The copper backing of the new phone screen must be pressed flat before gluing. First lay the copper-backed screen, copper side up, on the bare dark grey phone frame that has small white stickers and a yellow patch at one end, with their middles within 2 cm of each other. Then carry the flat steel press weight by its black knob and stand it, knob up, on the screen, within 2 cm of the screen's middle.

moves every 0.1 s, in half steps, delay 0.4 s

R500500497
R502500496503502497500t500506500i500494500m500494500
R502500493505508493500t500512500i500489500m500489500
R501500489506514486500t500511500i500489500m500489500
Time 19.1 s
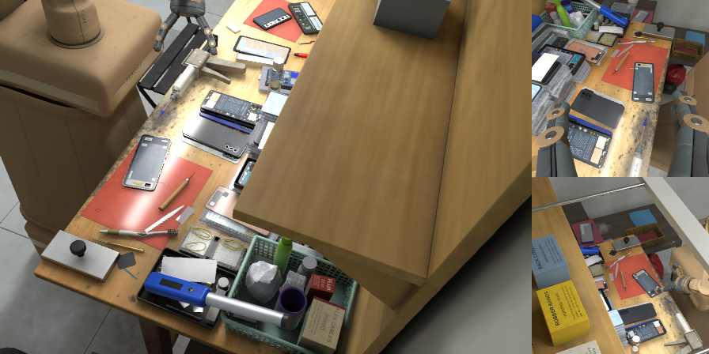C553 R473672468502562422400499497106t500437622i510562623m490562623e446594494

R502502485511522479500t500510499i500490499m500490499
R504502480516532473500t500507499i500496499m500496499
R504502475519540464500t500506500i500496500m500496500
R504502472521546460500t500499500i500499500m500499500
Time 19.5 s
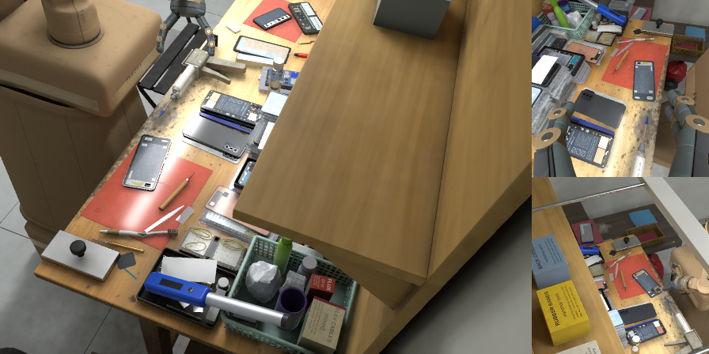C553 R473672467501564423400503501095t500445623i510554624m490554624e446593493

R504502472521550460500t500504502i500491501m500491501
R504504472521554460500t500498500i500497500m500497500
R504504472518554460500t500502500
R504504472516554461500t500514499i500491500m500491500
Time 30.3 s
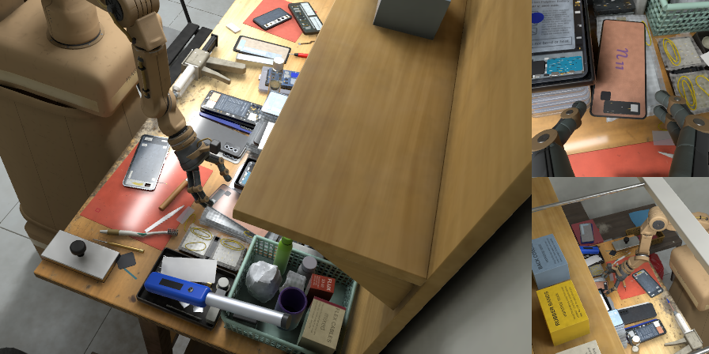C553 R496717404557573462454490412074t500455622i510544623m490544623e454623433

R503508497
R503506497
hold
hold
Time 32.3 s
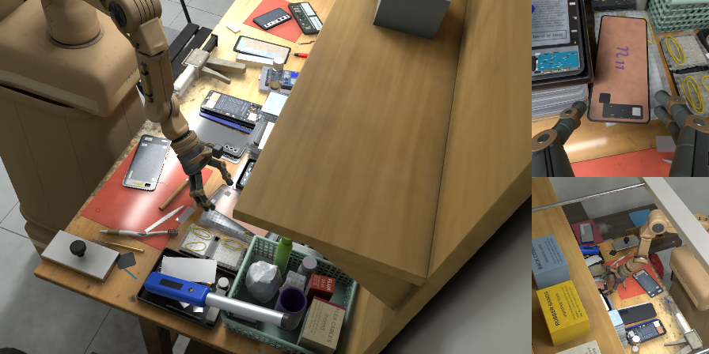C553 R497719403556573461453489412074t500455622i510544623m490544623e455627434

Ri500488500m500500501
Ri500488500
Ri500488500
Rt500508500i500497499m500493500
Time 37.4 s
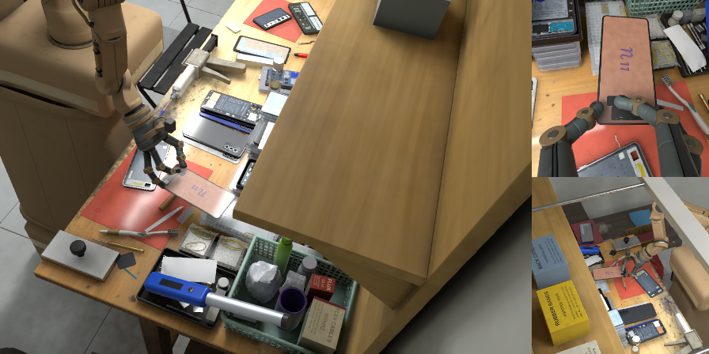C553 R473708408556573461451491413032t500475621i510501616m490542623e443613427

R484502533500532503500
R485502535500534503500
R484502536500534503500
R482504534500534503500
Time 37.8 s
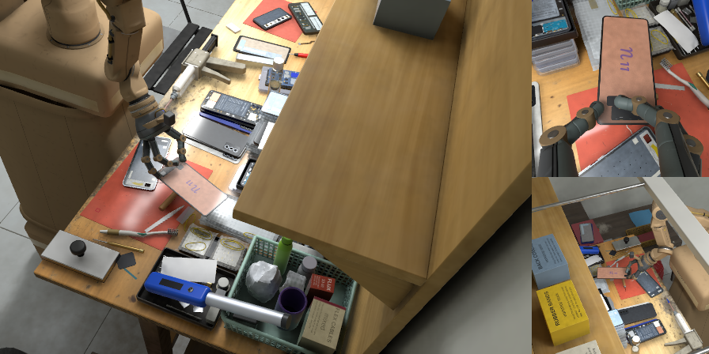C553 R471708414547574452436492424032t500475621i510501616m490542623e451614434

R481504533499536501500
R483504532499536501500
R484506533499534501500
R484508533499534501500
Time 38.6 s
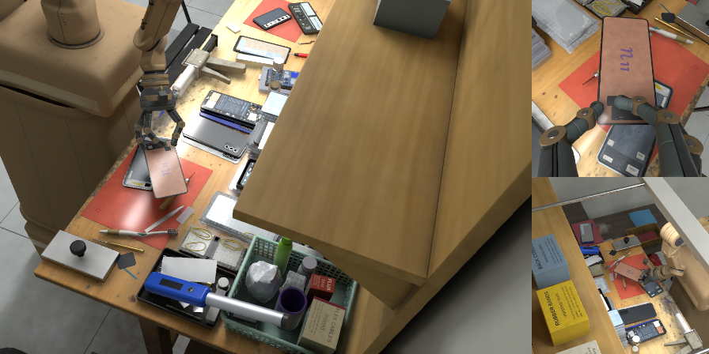C553 R463709429515573434406489467032t500475621i510501616m490542623e466615466

R490520525503526500500
R492524518503520500500
R495528512503514497500
R498528504
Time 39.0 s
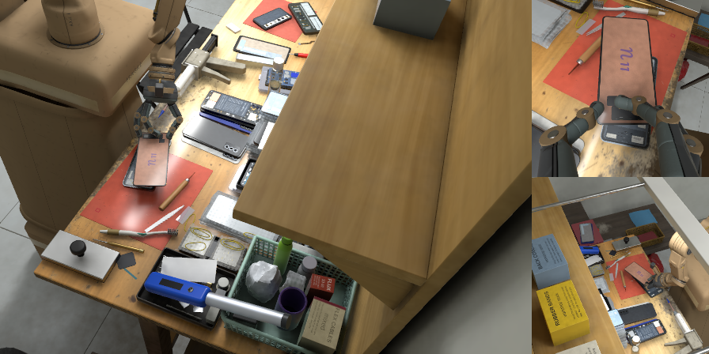C553 R459711438497573432401489493032t500475621i510501616m490542623e467617476

R500526500503502500500
R499522499
R499516499500500500500
R501510499
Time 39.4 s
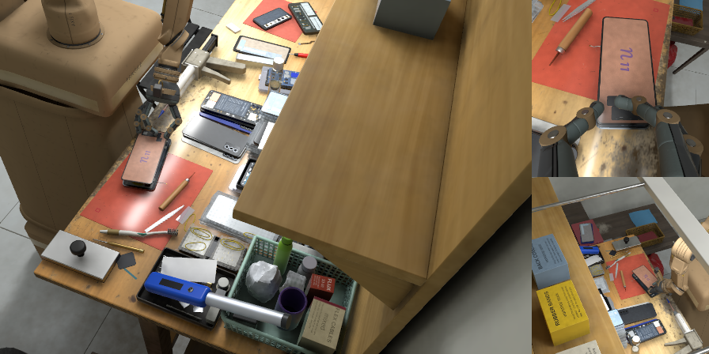C553 R457717442487574434401491508032t500475621i510501616m490542623e467621480

R501504499
hold
hold
Rt500518494i500502501m500470495
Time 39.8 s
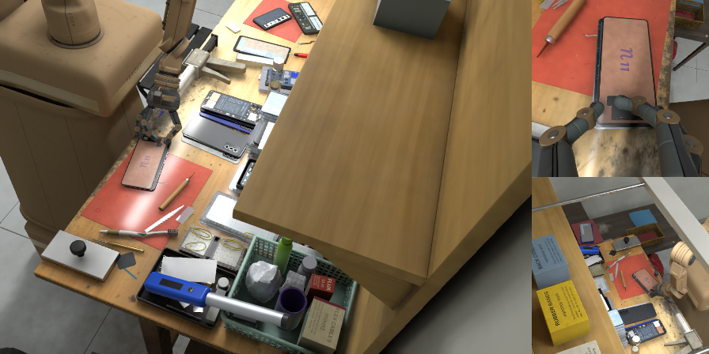C553 R457722443487575435401490509032t500475621i510501616m490542623e468626480

Rt500508499i500514505m500478498
Rt500495502i500528507m500488500
Rt500491501i500530505m500492500
Rt500491501m500492500
Rt500492500m500493500
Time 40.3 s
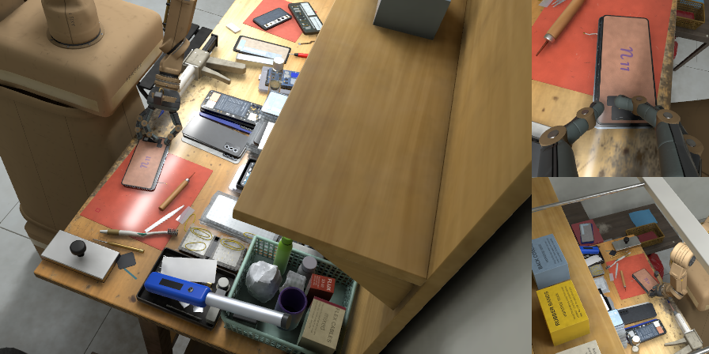C553 R457722443487575435401490509032t500475621i510502617m490542623e468627480

Rt500492500m500493500
Rt500492500
Rt500491500i500502500
R503500497
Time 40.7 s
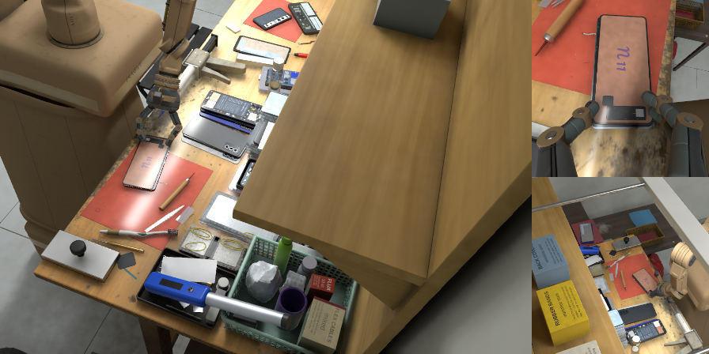C553 R457722443486575435401490509050t500469622i510531623m490537623e468627480

R503496497t500491500i500502500m500497499
R503490497m500499500
R502484496t500501500m500503500
R499482493t500504500m500504500
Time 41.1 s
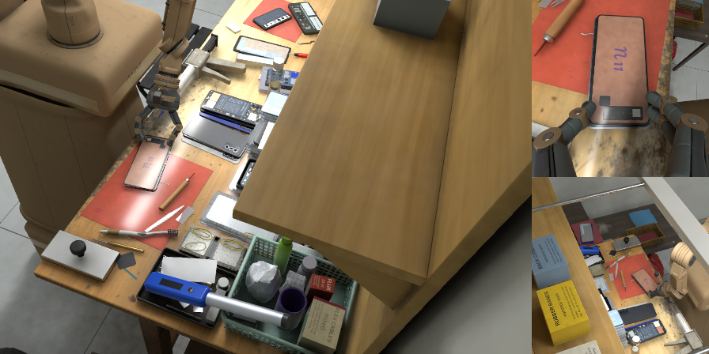C553 R457722443486575435401490510054t500465622i510534623m490534623e468626480

R494478478504504502500t500507500i500497500m500500501
R491468457508506500500m500498500
R487462434511508498500t500505500m500498500
R479462417514510495500i500497500m500497499
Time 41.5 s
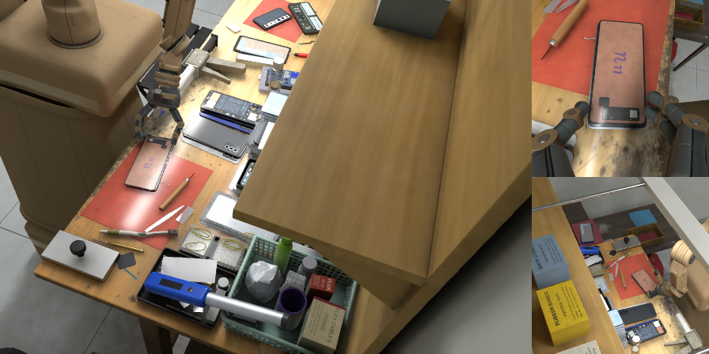C553 R457719442487575435401490509060t500459622i510535623m490532623e468624480

R472464405513510491500i500499500m500499500
R469468399511508488500t500503500i500498500m500498500
R466472396506504486500t500501500i500500501m500501500
R465474392501500486500m500501500
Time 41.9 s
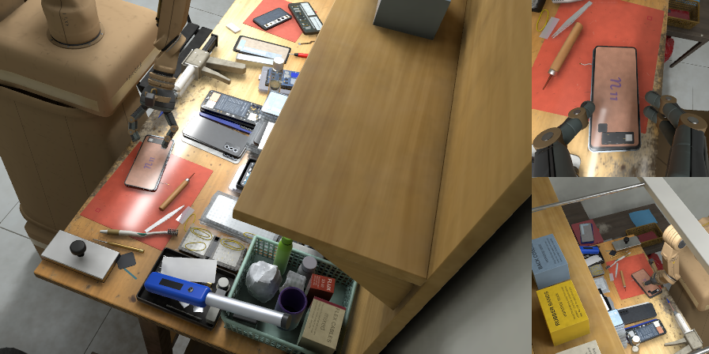C553 R455712432484580442401490514053t500465622i510533623m490532623e466615467

R463478389497494487500
R461484387492488488500
R461490387489482494500
R461496390486476499500i500500499
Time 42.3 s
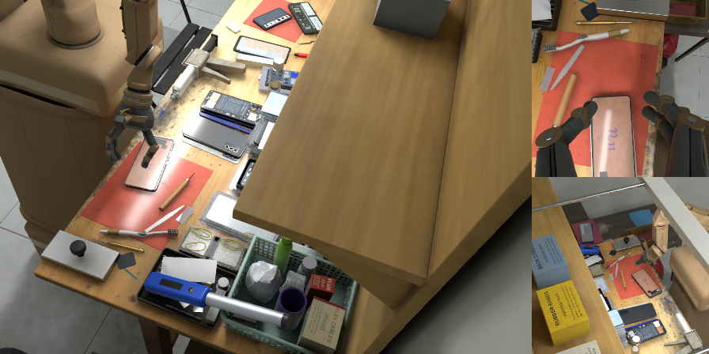C553 R447705409490586450402499518049t500468622i510532623m490531623e452604443

R461502396486472502500
R463506404484472506500
R468508424485476508500
R479506449490482506500
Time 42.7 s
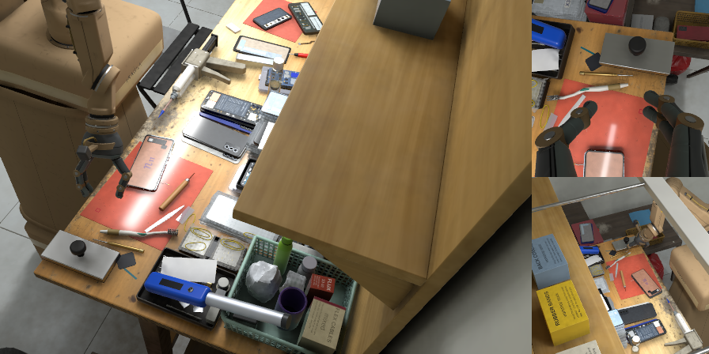C553 R439702385501584446400506507050t500467622i510532624m490531623e434603428

R490504471494488505500
R497502487
hold
hold
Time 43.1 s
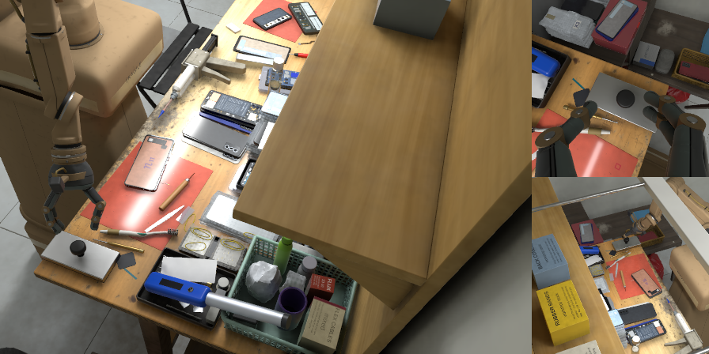C553 R431704366509579439401502487050t500467622i510532623m490531623e423609420

hold
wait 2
R503500500
hold
R503500500
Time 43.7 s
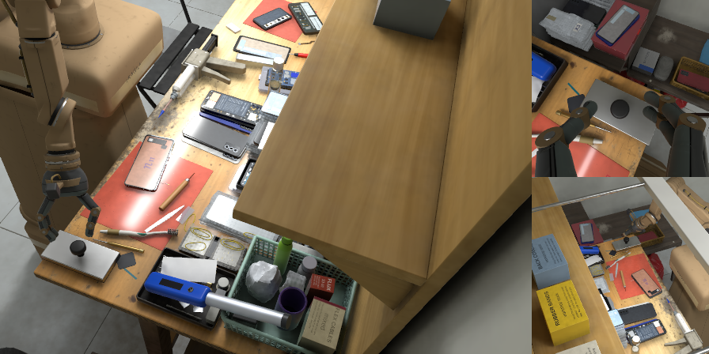C553 R430704364510578438401500484050t500467622i510532623m490531623e421611419

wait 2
R501510499
R503522500
R504538499
R504548499
R504544502
R503536500
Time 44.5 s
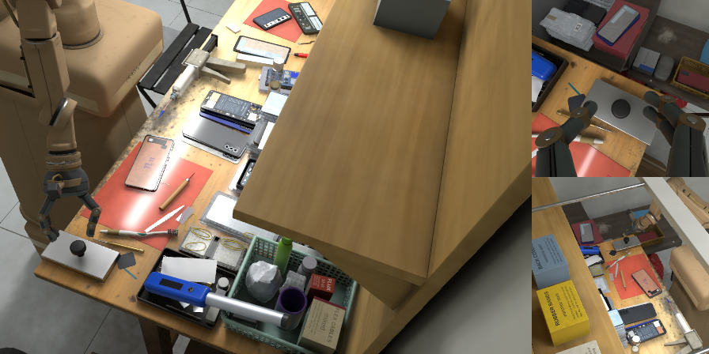C553 R430705364510578438401500484050t500467622i510532623m490531623e421611419

R501524499
R500512500
R501504501
hold
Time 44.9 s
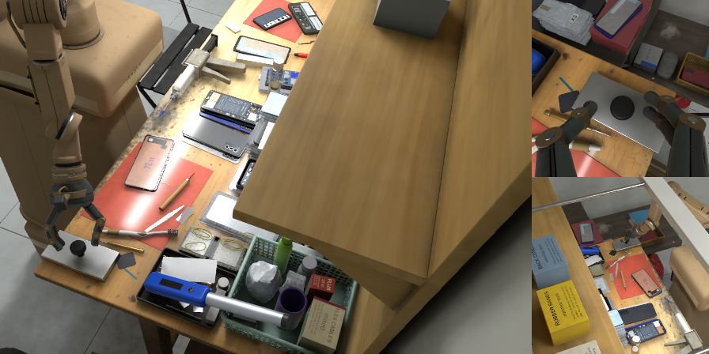C553 R431714364510578438401500484050t500467622i510532623m490531623e422619416

hold
hold
Rt500505500i500495500m500495500
Rt500511500i500489500m500489500
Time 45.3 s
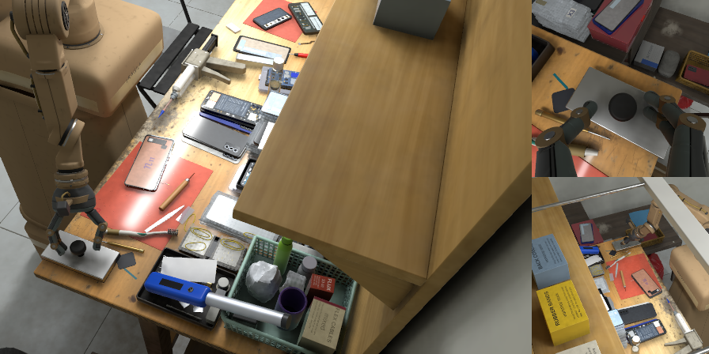C553 R431717364510578438401500484050t500467622i510532623m490531623e422623415

Rt500512500i500488500m500488500
Rt500512500i500488500m500488500
Rt500511500i500489500m500488500
Rt500502499i500499499m500498499
Rt500510496i500492497m500492497
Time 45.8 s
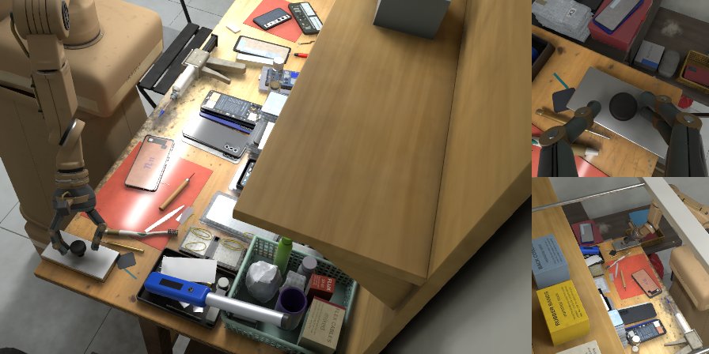C553 R431717364510578438401500484037t500474622i510526623m490525623e422623415

Rt500521489i500483493m500484493
Rt500526486i500478491m500479491
hold
R500496500t500526486i500476490m500477490
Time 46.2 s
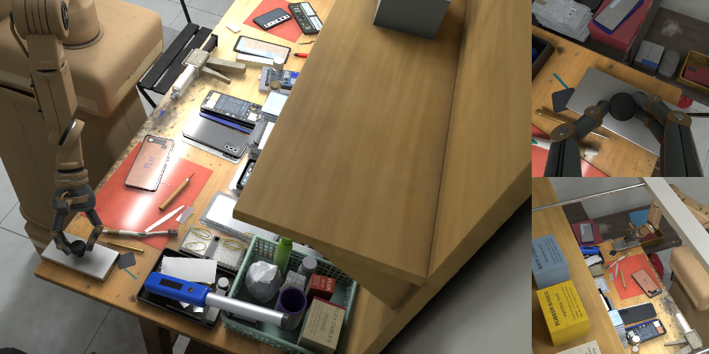C553 R431717364510578438401500484023t500482622i510520623m490519623e422623415

R500490500
R500480500
R501470501m500478490
R501468501
R500468503
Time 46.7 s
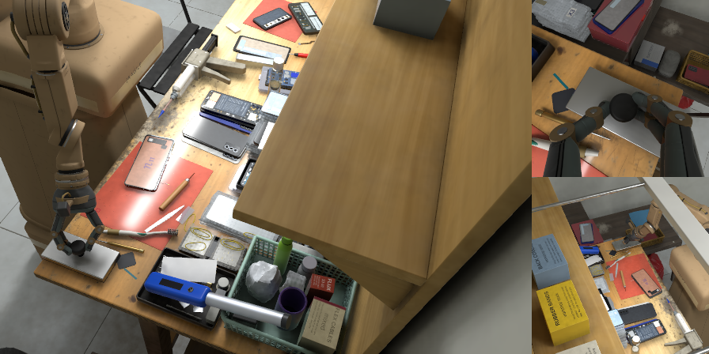C553 R431718364510578438401500484019t500484621i510518622m490517623e422623415

R500476503
hold
hold
hold
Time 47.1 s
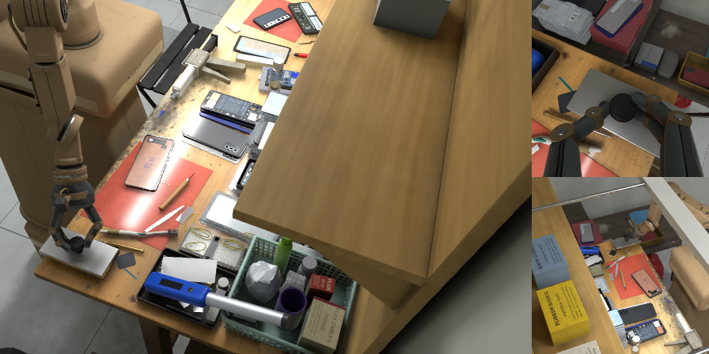C553 R431713364510578438401500484019t500484621i510518622m490517623e422619416

R501494507499496501500
R503494513499490501500
R506492522499484501500
R510490529500476500500
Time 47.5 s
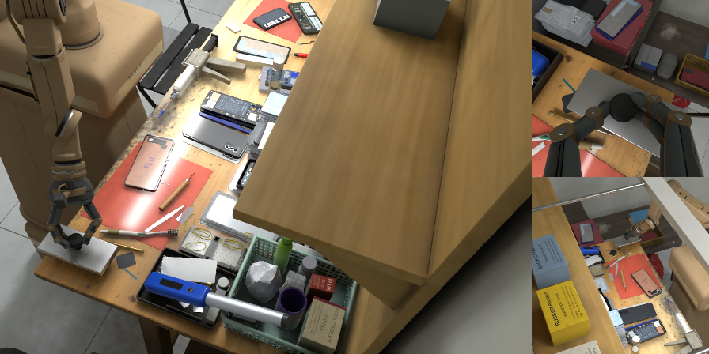C553 R431711364510578438401500484019t500484621i510518622m490517623e422617417

R513490539500468500500
R516488545500464500500
R517490546500462500500
R517490546501462499500
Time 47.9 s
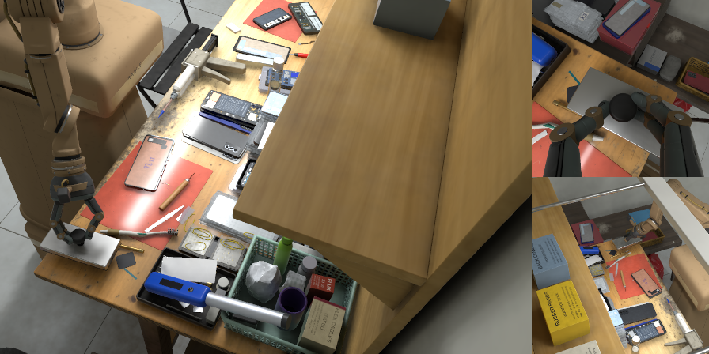C553 R432710367516577439403499474019t500484621i510518622m490517623e421616417

R518490548503462500500
R517492546500462500500
R517492546500462500500
R516492548500462500500
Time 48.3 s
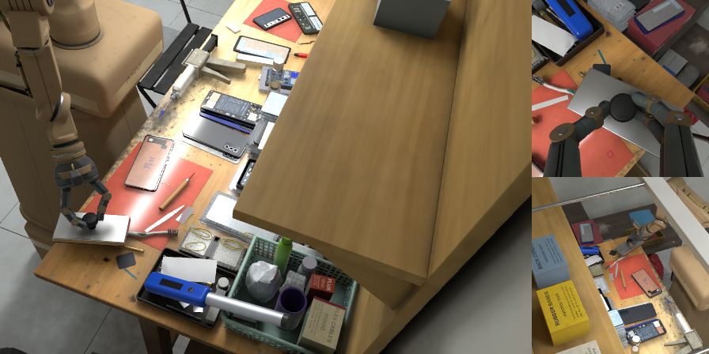C553 R436709376532577445414499449019t500484621i510518622m490517623e418613418

R516494548501462499500
R516496548501462499500
R516496548500462500500
R517496549500462500500
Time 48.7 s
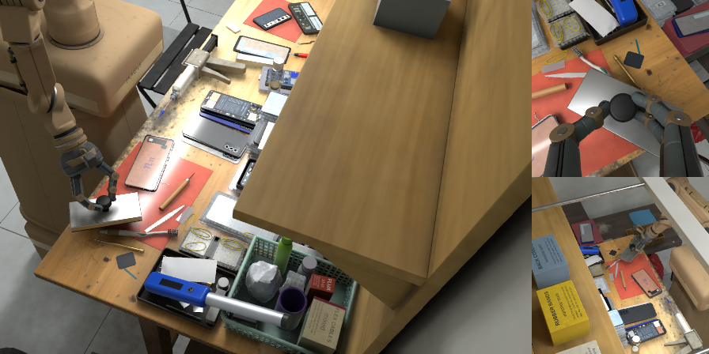C553 R440708387546578457432499427019t500484621i510518622m490517623e415611418

R517498549501462501500
R516498548501462501500
R516498548500462500500
R516500548500462500500
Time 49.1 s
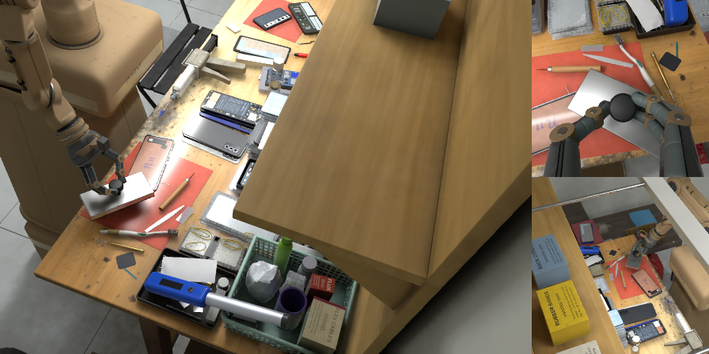C553 R444708397557577472456500410019t500484621i510518622m490517623e412611418

R517500549500462500500
R517500549501462499500
R514500549501462499500
R514502546500462500500
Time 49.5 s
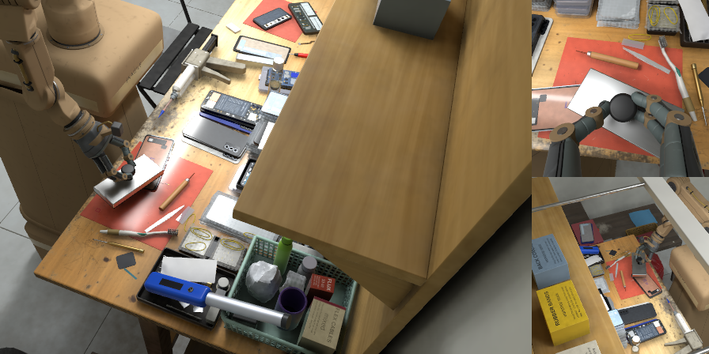C553 R448708408562578489483500401019t500484621i510518622m490517623e413611418

R513504542500466500500
R511508536500470500500
R507512526500478500500
R503512516500488500500
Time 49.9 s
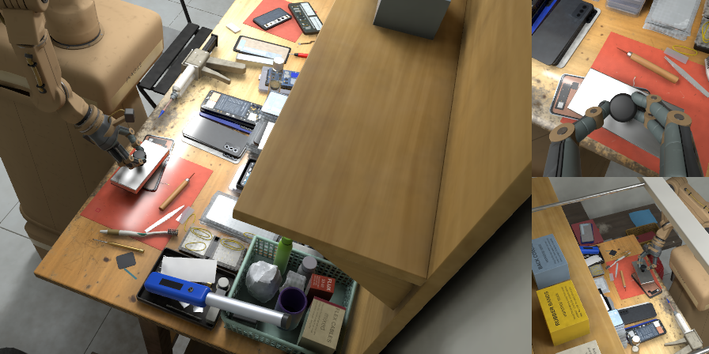C553 R452709419563578508512500401019t500484621i510518622m490517623e416612418

R501512507500494500500
R500510503
R500504500
R499500499
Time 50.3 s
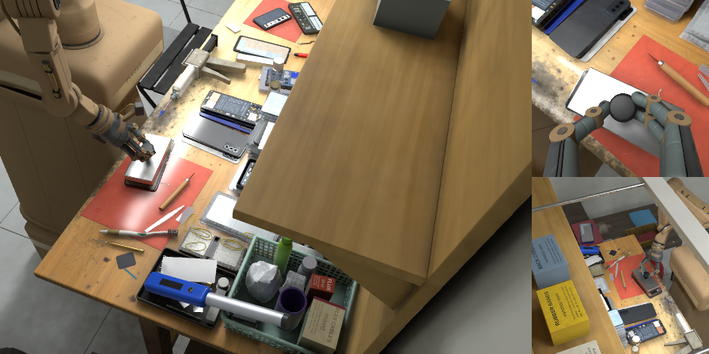C553 R454712427560578520532500405019t500484621i510518622m490517623e420614417

hold
hold
R501504499t500520491i500482493m500483493
Rt500507497i500494498m500494498
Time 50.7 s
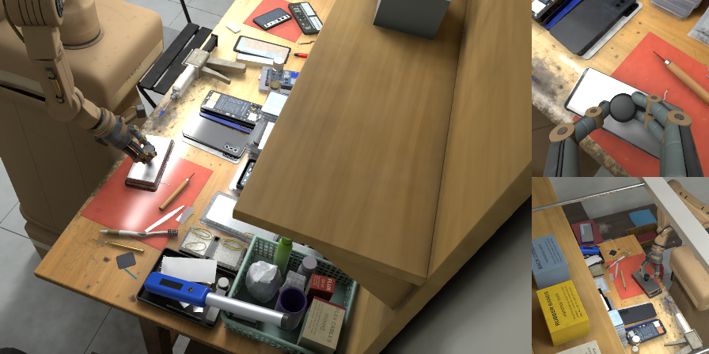C553 R455715427560578521533500406019t500484621i510518622m490517623e421617417

Rt500499500i500501500m500501500
R501502499t500499500i500501500m500502500
Rt500498500i500501500m500502500
Rt500498500i500502500m500502500
Rt500494500i500505500m500506500
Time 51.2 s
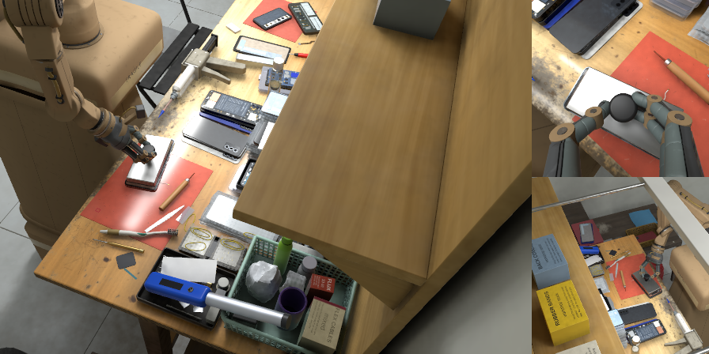C553 R454715427560578521533500406021t500483621i510519623m490517623e421618416

Rt500492501i500507500m500507500
Ri500505500
Rm500504500
Rt500497500i500502500m500503500
R500494500t500492500i500507500m500508500
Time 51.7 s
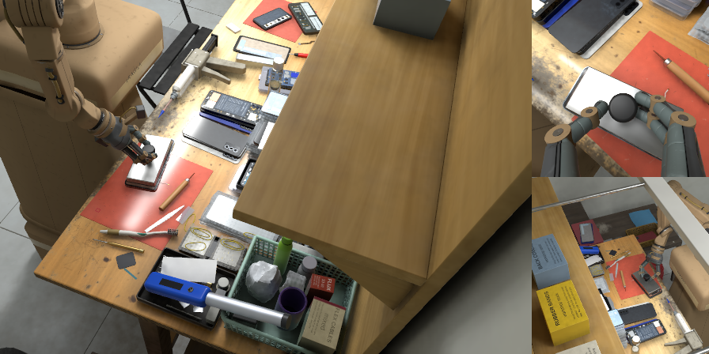C553 R454715427560578521533500406030t500478621i510523623m490522623e421618416

R499488499t500489500i500510500m500510500
R496476496
R489462494501502499500
R482450492
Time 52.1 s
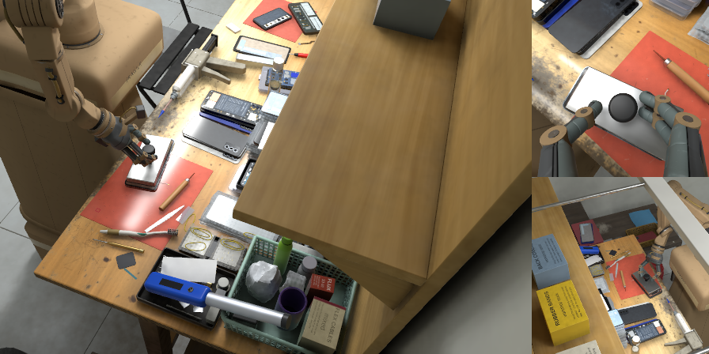C553 R454715427560578521533500406040t500472622i510527623m490527623e421618416

R477440489501500499500
R472442490
R471450491
R478464493501498501500
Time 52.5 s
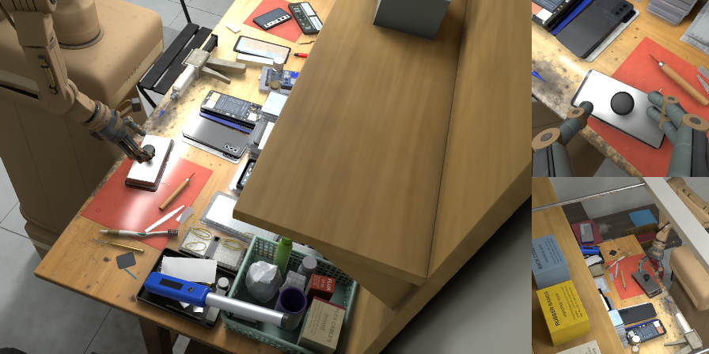C553 R452708427560577520532500405059t500463622i510536623m490536623e419612418

R488478495500498503500
R496490498
hold
R501500499
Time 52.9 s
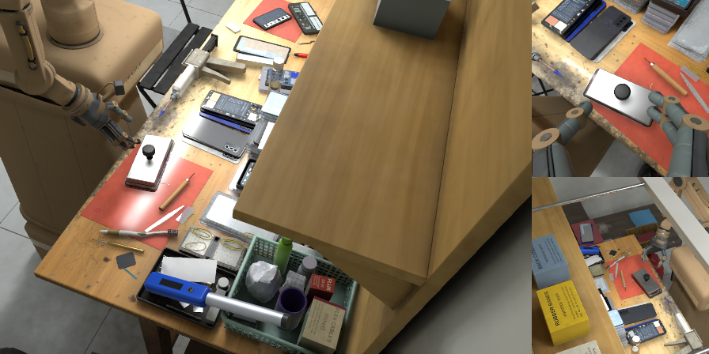C553 R446696425560577520532500405060t500462622i510537623m490536623e412601424

hold
hold
hold
hold
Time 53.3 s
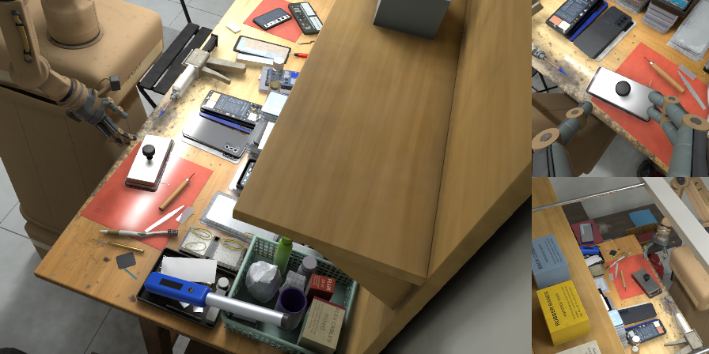C553 R445694424559578521533500406060t500462622i510537623m490536623e411598426

hold
hold
hold
hold
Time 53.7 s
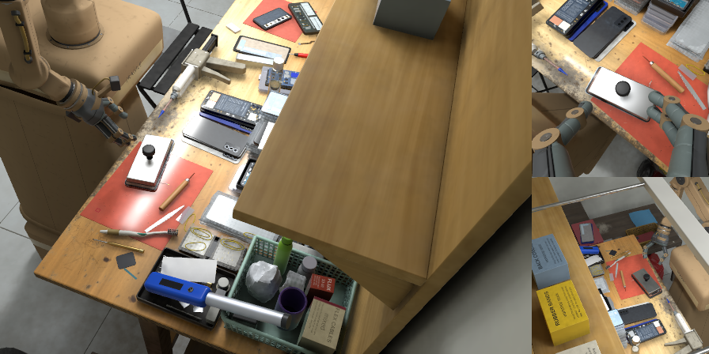C553 R445694424559578521533500406060t500462622i510537623m490536623e411598426

hold
hold
hold
hold
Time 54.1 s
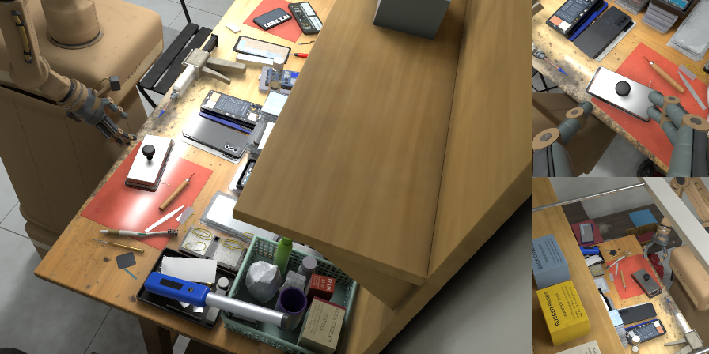C553 R445694424559578521533500406060t500462622i510537623m490536623e411598426

done
